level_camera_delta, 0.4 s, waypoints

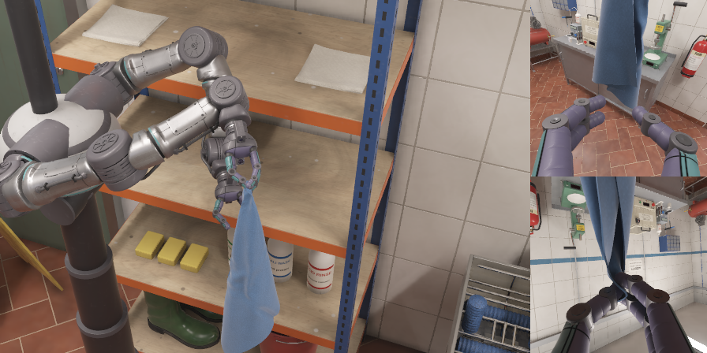R -22 767 846, 20 34 -92, 98 0 21, 0, tips 0 0 96, 8 3 98, -8 0 98. L -51 988 976, 20 30 -93, -98 0 -21, 21, tips 0 17 96, 8 -16 96, -8 -16 96. Camera 2342, 0 66 75, 100 -1 0

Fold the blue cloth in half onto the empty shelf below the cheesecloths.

R500500500500500500501t500515490i500485492m500487493 L500500500500500500499i500500500m500500500
